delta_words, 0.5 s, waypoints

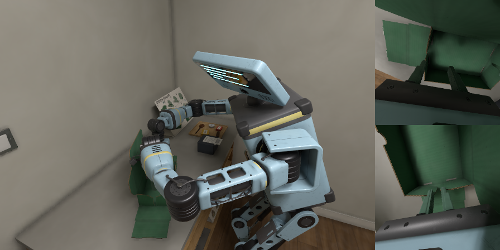R -160 676 933, 8 99 -13, -100 8 1, 19. L -159 638 708, -1 100 2, 6 -2 100, 54. Base. Camera 754, -1 44 90, 100 2 0

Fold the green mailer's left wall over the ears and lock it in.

R left 2 down 15 away 1 tipaway 0 open 2 L left 10 down 11 near 115 tipaway 2 tipright 1
